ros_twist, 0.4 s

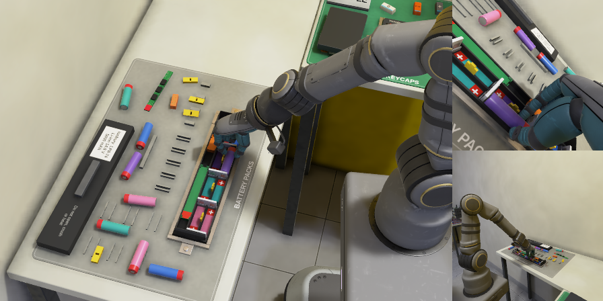R 400 -107 22, 1 1 -100, 98 -17 0, 5, tips 13 26 105, 13 51 106, 6 38 53. Base. Camera 339 671 1049, 5 -60 -80, -99 -11 1

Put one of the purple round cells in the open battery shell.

twist: {linear: {x: 0.000, y: 0.000, z: 0.000}, angular: {x: 0.00, y: 0.00, z: 0.00}}
gripper: {position: 0.012}
thumb: {thumb_x: 0.000, thumb_y: -0.019, thumb_z: 0.000}
index: {index_x: -0.002, index_y: 0.021, index_z: 0.000}
middle: {middle_x: 0.000, middle_y: -0.001, middle_z: 0.003}
cmd_vel: {linear: {x: 0.000, y: 0.000}, angular: {z: 0.000}}
